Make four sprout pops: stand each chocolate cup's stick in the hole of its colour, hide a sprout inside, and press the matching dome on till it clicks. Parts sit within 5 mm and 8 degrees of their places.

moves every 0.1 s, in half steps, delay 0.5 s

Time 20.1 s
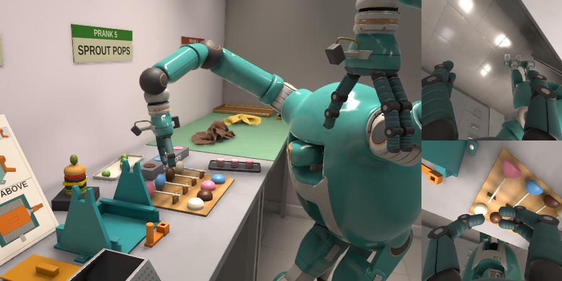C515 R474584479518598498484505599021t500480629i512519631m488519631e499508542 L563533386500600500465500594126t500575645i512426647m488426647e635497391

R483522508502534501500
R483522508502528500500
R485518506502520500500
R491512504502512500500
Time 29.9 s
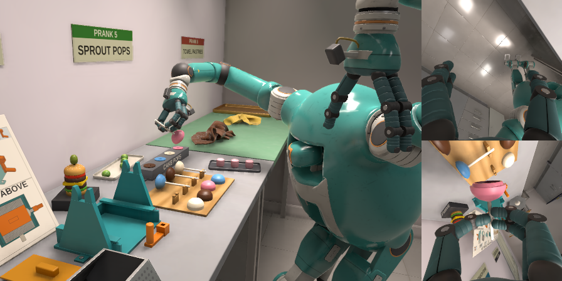C515 R471565509486572432582470451000t500490630i512506630m488506630e515527613 L563533386500600500465500594126t500575645i512426647m488426647e634497391

R501514549546466528500
R499514549549466524500
R500514551552466521500
R499516556557474516500e487492487
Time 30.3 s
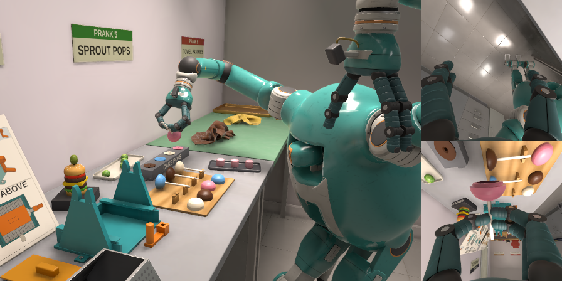C515 R470568521472585456595516472000t500490630i512506630m488506630e517526614 L563533386500600500465500594126t500575645i512426647m488426647e634497391

R499516558560484511500e476494475
R497518558564492510500e470492468
R498520562566496509500e469492462
R499518566568500509500
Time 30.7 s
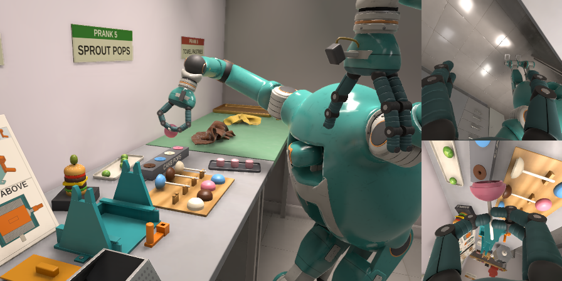C515 R470571531466591477594535502000t500490630i512506630m488506630e516525614 L563533386500600500465500594126t500575645i512426647m488426647e634497391

R500518570567502507500
R501522576567504505500e474504467
R500522578564506504500e481492470
R500518572556508503500e487478470
